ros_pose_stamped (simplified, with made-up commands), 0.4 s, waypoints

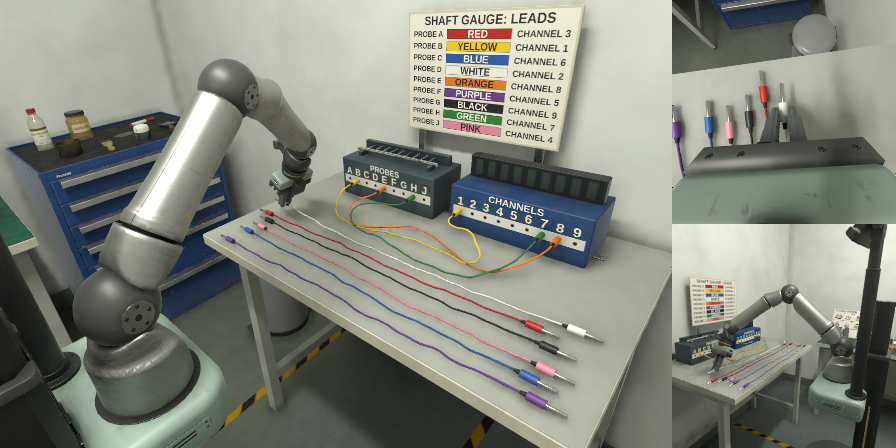R 596 314 47, 3 50 -86, 100 -5 0, 12. Base. Camera -68 -597 557, 60 64 -47, 70 -71 -7
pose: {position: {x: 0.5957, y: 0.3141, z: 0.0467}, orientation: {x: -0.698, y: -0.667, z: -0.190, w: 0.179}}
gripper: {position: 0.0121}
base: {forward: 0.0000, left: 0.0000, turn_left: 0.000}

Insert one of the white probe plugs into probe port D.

pose: {position: {x: 0.6017, y: 0.2966, z: 0.0876}, orientation: {x: -0.801, y: -0.541, z: -0.214, w: 0.142}}
gripper: {position: 0.0005}
base: {forward: 0.0001, left: 0.0000, turn_left: 0.000}
